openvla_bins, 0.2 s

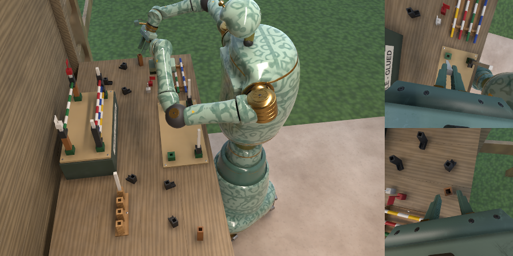R -284 -445 1874, -44 76 48, -48 -65 59, 38. L -134 -223 1515, -4 44 89, 99 -10 9, 11. Base. Camera 1188, 0 -67 -74

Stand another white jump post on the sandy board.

128 128 128 128 128 128 88 128 126 132 128 128 128 15 128 128 128
